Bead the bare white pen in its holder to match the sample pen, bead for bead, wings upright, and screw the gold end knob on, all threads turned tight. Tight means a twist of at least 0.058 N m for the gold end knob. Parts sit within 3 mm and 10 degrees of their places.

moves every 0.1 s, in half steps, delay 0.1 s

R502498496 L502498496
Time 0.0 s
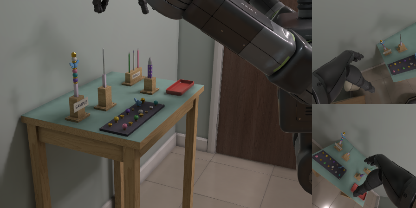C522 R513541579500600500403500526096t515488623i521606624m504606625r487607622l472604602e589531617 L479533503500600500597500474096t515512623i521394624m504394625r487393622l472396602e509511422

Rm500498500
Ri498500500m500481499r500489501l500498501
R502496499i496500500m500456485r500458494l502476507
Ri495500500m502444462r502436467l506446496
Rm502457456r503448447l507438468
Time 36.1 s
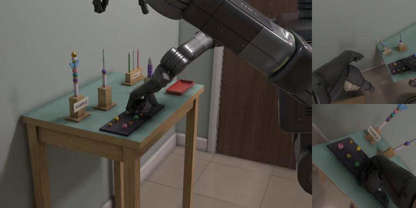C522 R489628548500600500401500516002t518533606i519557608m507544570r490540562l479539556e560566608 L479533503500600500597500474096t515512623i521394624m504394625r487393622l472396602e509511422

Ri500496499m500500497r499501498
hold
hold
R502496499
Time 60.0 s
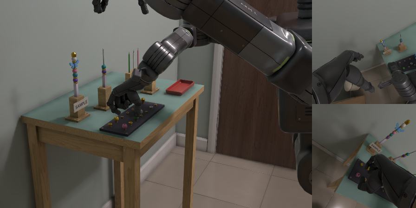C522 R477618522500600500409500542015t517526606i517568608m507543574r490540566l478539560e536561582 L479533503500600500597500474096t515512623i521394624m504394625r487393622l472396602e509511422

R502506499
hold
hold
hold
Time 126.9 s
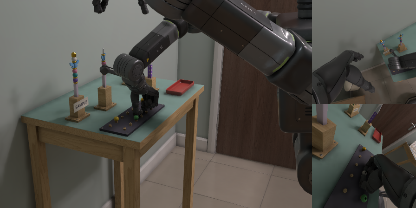C522 R488628555500600500545500589004t517532606i518559607m506544572r490540563l479539557e532546574 L479533503500600500597500474096t515512623i521394624m504394625r487393622l472396602e509511422

Rm500500497r500500497l500500498
Rt500502499m500500497
Rm500500497r500501498l500501498
hold
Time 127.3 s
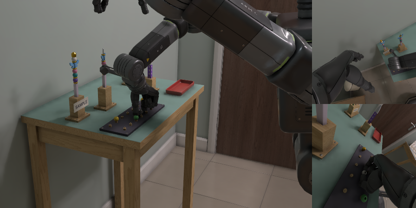C522 R488628555500600500545500589004t518533606i519559608m506544568r490540561l479539555e532546574 L479533503500600500597500474096t515512623i521394624m504394625r487393622l472396602e509511422

R501494502
R501490502
R503486500
R502484499
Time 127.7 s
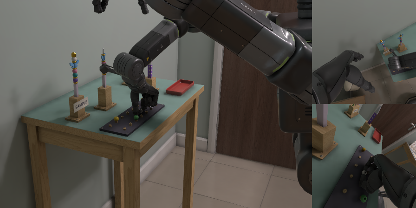C522 R488627555500600500545500589004t518533606i519559608m506544566r491541560l479540554e532545575 L479533503500600500597500474096t515512623i521394624m504394625r487393622l472396602e509511422

R502480499
R503474500
R501466502
R498458501500498500500
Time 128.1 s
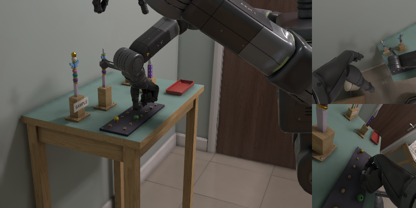C522 R488622555500600500545500589003t518533606i519559608m506544566r491541560l479540554e533543575 L479533503500600500597500474096t515512623i521394624m504394625r487393622l472396602e509511422

R497452502500488500500
R493450505500476500500
R490450507500466500500
R487450509500462500500
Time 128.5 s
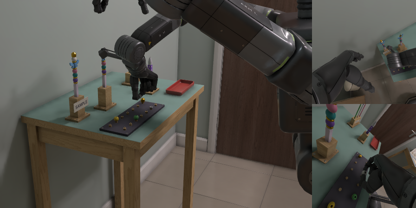C522 R487613556500600500534500594003t518533606i519559608m506544566r491541560l479540554e534537577 L479533503500600500597500474096t515512623i521394624m504394625r487393622l472396602e509511422

R485450510500462500500
R484452512501462502500
R484452512501462502500
R485450510500462500500
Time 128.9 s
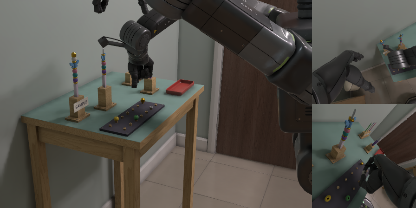C522 R483603558500600500507500600003t518533606i519559608m506544566r491541560l479540554e538530580 L479533503500600500597500474096t515512623i521394624m504394625r487393622l472396602e509511422

R485450510500462500500
R485450510500462500500
R485450510501462502500
R485450510501462502500
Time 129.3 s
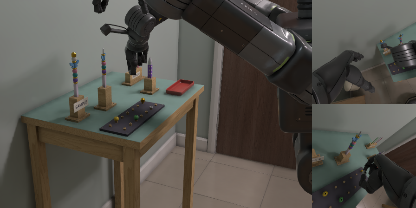C522 R480593560500600500479500598003t518533606i519559608m506544566r491541560l479540554e543524584 L479533503500600500597500474096t515512623i521394624m504394625r487393622l472396602e509511422

R485452510500462500500
R484450512500462500500
R484452512500462500500e528480519
R483452510500460500500
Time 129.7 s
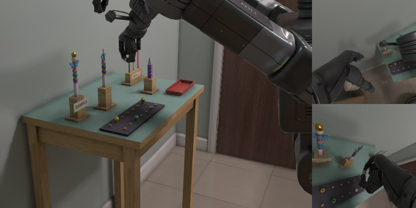C522 R476583563500600500453500588003t518533606i519559608m506544566r491541560l479540554e549520588 L479533503500600500597500474096t515512623i521394624m504394625r487393622l472396602e509511422

R481454511500462500500
R478454514500462503500
R474458516500462503500
R473462517500462500500
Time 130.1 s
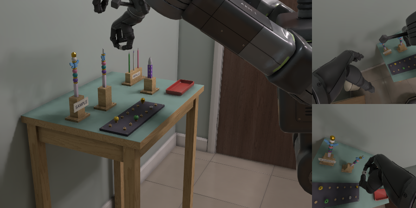C522 R471574566500600500430500571003t518533606i519559608m506544566r491541560l479540554e554518592 L479533503500600500597500474096t515512623i521394624m504394625r487393622l472396602e509511422

R467468519500462500500
R462476522500462500500
R460486524501468502500
R462494522501474502500
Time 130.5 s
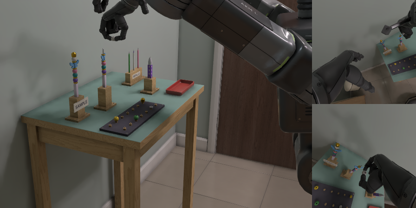C522 R464568570500600500413500550003t518533606i519559608m506544566r491541560l479540554e556520595 L479533503500600500597500474096t515512623i521394624m504394625r487393622l472396602e509511422

R466498517
R470502514498494501500
R480506510
R489510505
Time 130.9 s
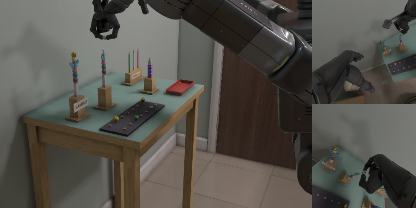C522 R456569574500600500409500541003t518533606i519559608m506544566r491541560l479540554e553523595 L479533503500600500597500474096t515512623i521394624m504394625r487393622l472396602e509511422

R497508502
R500504500i500496498r499501499
hold
hold
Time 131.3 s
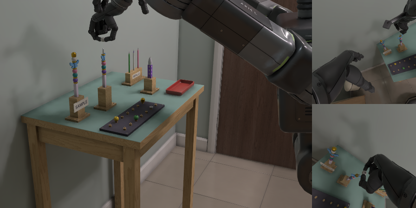C522 R455570575500600500409500541003t518533606i518559608m506544566r490542559l479540554e552524594 L479533503500600500597500474096t515512623i521394624m504394625r487393622l472396602e509511422

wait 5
R503500498
R502504496
R502508496
R500510497
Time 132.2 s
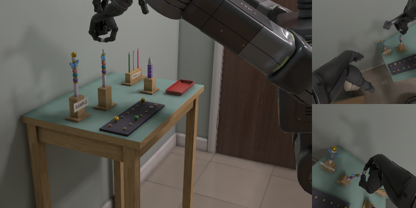C522 R455571574500600500409500541003t518533606i518559608m506544566r490542559l479540554e552525595 L479533503500600500597500474096t515512623i521394624m504394625r487393622l472396602e509511422

R500510497
R502510499
R503508498
R502508499
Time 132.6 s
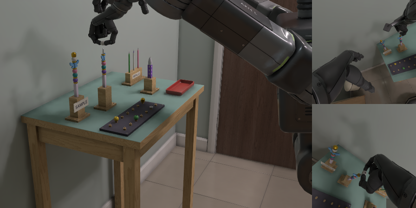C522 R455574574500600500409500541003t518533606i518559608m506544566r490542559l479540554e552526595 L479533503500600500597500474096t515512623i521394624m504394625r487393622l472396602e509511422

R502508499
R502506499
R503502498
R503502498
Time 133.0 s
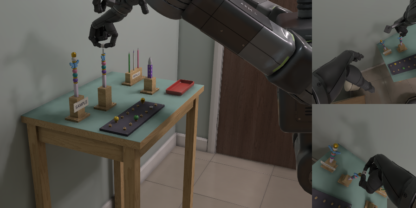C522 R455576574500600500409500541003t518533606i518559608m506544566r490542559l479540554e552526595 L479533503500600500597500474096t515512623i521394624m504394625r487393622l472396602e509511422

R502502499
R502502499
R502502499
hold
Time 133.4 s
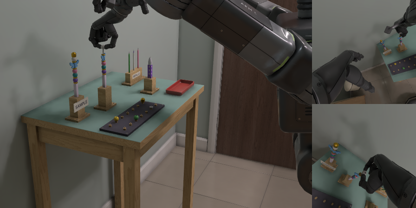C522 R455577574500600500409500541003t518533606i518559608m506544566r490542559l479540554e552527595 L479533503500600500597500474096t515512623i521394624m504394625r487393622l472396602e509511422

R502500499
hold
hold
hold
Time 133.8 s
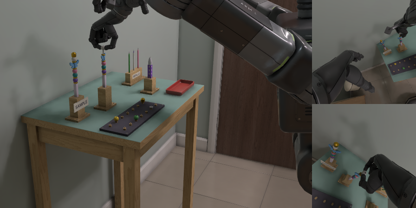C522 R455577574500600500409500541003t518533606i518559608m506544566r490542559l479540554e552527595 L479533503500600500597500474096t515512623i521394624m504394625r487393622l472396602e509511422

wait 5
R502506499
R502514499
R502516499
R502510499
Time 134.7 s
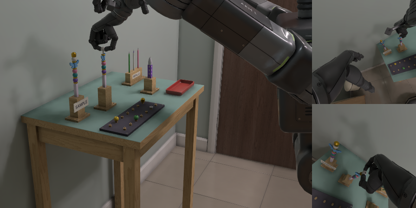C522 R455579574500600500409500541003t518533606i518559608m506544566r490542559l479540554e551528596 L479533503500600500597500474096t515512623i521394624m504394625r487393622l472396602e509511422

R503504498
R503500498
hold
hold
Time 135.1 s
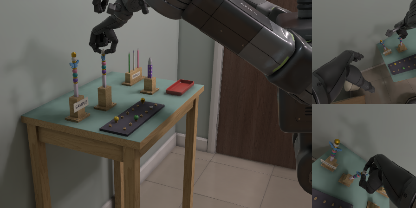C522 R455581574500600500409500541003t518533606i518559608m506544566r490542559l479540554e551528596 L479533503500600500597500474096t515512623i521394624m504394625r487393622l472396602e509511422

hold
hold
hold
R500496497t500501500
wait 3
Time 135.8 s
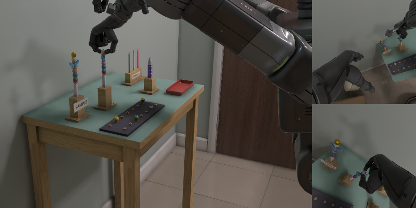C522 R455581574500600500409500541004t518532607i518559608m506544566r490542559l479540554e551528596 L479533503500600500597500474096t515512623i521394624m504394625r487393622l472396602e509511422

Rt500501499i500498499
Rt500500499i500500501
Rt500499500i500501500
Rt500498500i500502500
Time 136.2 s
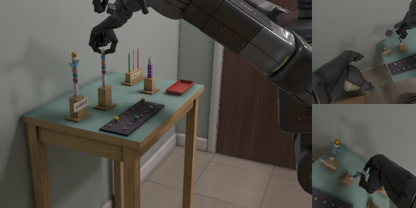C522 R455581574500600500409500541004t518532607i518559608m506544566r490542559l479540554e551528596 L479533503500600500597500474096t515512623i521394624m504394625r487393622l472396602e509511422

Rt500497500i500502499
Rt500496501i500503500
Rt500495500i499506500m500500503r500500502l500500502
Rt500497500i499506500m500500505r500498503l500498503
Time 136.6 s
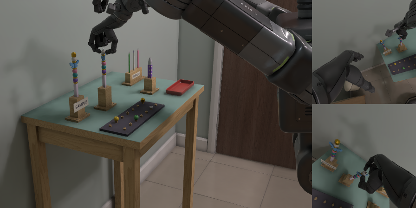C522 R455581574500600500409500541010t518528607i518562608m506544566r490542559l479540554e551528596 L479533503500600500597500474096t515512623i521394624m504394625r487393622l472396602e509511422

Rm500500506r500498504
Rm500500505r500498503l501499503
Rr500500502
Rr500500502
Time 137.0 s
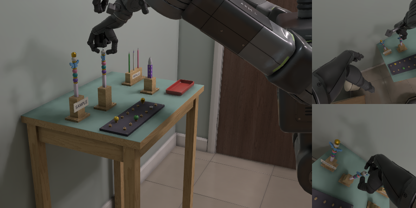C522 R455581574500600500409500541014t518526607i517568608m506543573r490540564l479539558e551528596 L479533503500600500597500474096t515512623i521394624m504394625r487393622l472396602e509511422

R503494498r500500502l500500501
R503486498r500500502l500500501
R502478499
R502472499
R505472497
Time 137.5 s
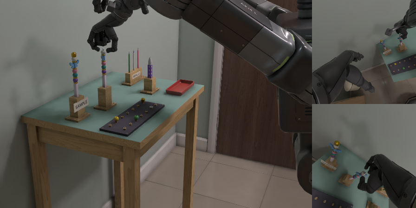C522 R455579574499600500409500541015t518526607i517568608m506543574r490540566l479539559e551528596 L479533503500600500597500474096t515512623i521394624m504394625r487393622l472396602e509511422

R513474493e505482497
R526482489
R543488481
R553492474
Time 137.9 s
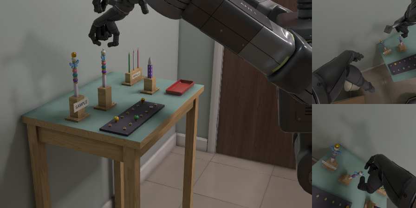C522 R458574573499600500409500541015t518526607i517568608m506543574r490540566l479539559e553524596 L479533503500600500597500474096t515512623i521394624m504394625r487393622l472396602e509511422

R555494473
R547494476
R536496484
R522496489
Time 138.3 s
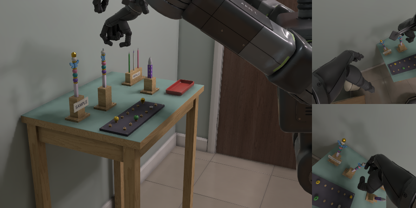C522 R468573568499600500409499541015t518526607i517568608m506543574r490540566l479539559e559522600 L479533503500600500597500474096t515512623i521394624m504394625r487393622l472396602e509511422

hold
hold
hold
R502498496502500499500t500500501i500501502
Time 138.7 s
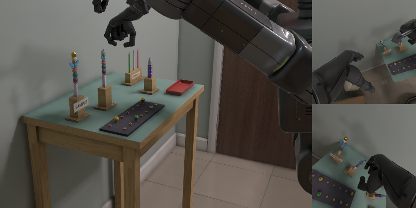C522 R471573567499600500409500541015t518526607i517568608m506543574r490540566l479539559e561522600 L479533503500600500597500474096t515512623i521394624m504394625r487393622l472396602e509511422

Rt500494508i498508510
Rt500481516i498523517
Rt499470516i498531514
Rt498469508i500525506
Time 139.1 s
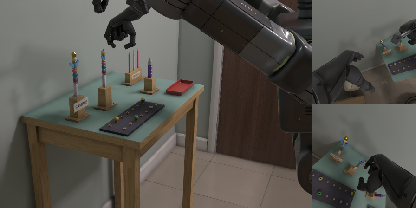C522 R471573567500600500409500541026t518520615i515577619m506543574r490540566l479539559e560522600 L479533503500600500597500474096t515512623i521394624m504394625r487393622l472396602e509511422

hold
Rt498490498i500506498
Ri500503499
Ri500503499
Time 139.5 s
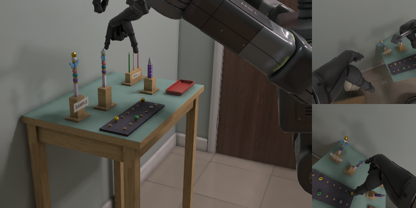C522 R471573567500600500409500541069t516489623i515602625m506543574r490540566l479539559e560522600 L479533503500600500597500474096t515512623i521394624m504394625r487393622l472396602e509511422

hold
Rt500505501i500499500
R506504501t500511501i500493501
R511514505t500516501i500489501
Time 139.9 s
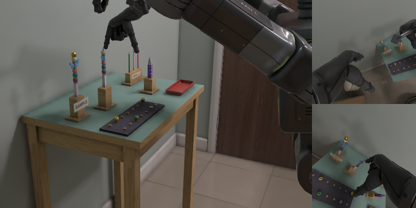C522 R471573567500600500409500541070t515489623i515605624m506543574r490540566l479539559e560522600 L479533503500600500597500474096t515512623i521394624m504394625r487393622l472396602e509511422

R516528508t500513500i500486501
R521540512t500512500i500487500
R526552516t500513500i500487500
R531564519t500515500i500488500
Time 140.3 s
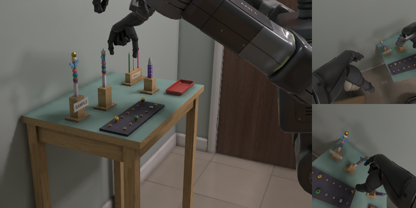C522 R473579569500600500409500541046t515506624i515589625m506543574r490540566l479539559e562524603 L479533503500600500597500474096t515512623i521394624m504394625r487393622l472396602e509511422

R536572523t500513500i500487500e523526525
R539576524t500510500i500488500
R541578522t500508500i500490500
R538580522t500501500i500496500r500500499
